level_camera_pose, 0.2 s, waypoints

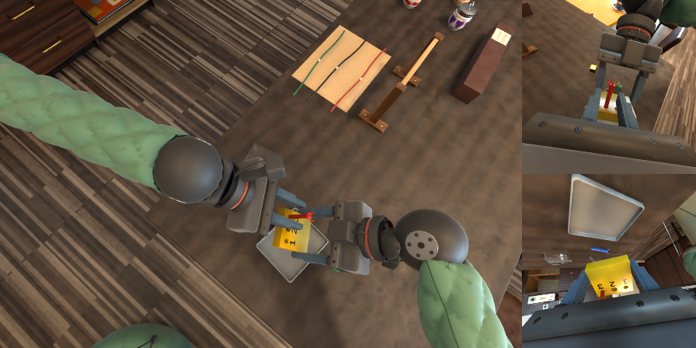R 109 521 70, -69 71 13, -19 0 -98, 69. L 88 469 97, 78 60 -15, -19 0 -98, 28. Camera 642, 5 94 34, 100 -6 0
R527630268431571513481500402069 L522617274578560485481500402028

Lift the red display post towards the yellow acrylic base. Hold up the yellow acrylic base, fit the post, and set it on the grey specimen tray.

R527631267436575514475497403060 L513611276579560485481500402028
